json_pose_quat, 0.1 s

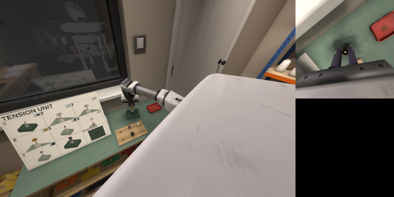R 672 -407 108, 22 -21 -95, -68 -73 0, 20. Base. Camera 225 -66 609, 50 -60 -62, -76 -64 0
{"arm": {"position": [0.672, -0.407, 0.108], "rotation": [0.058, 0.919, -0.362, 0.145], "gripper": 0.020}, "base": [0.000, 0.000, 0.000]}

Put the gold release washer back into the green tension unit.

{"arm": {"position": [0.672, -0.407, 0.097], "rotation": [0.059, 0.919, -0.361, 0.145], "gripper": 0.016}}
